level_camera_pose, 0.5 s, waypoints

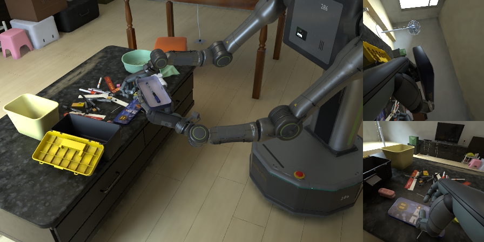R -281 907 1397, -17 89 -42, -92 0 38, 11, tips 21 35 128, 21 77 129, 8 52 88, -12 48 78, -25 47 70. L -134 671 1085, -30 -47 83, 94 0 34, 52, tips 17 -9 148, 17 -102 149, 8 -54 74, -12 -51 67, -26 -50 60. Camera 978, -2 60 80, 100 3 0
R430727599483589458408500538011t500500500i500500500m500500500r500500500l500500500 L466668521470453583594500534052t500500500i500500500m500500500r500500500l500500500

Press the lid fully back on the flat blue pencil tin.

R429729600482589459409500541011 L466668521470453583594500534037t502468496i503533495m500501501
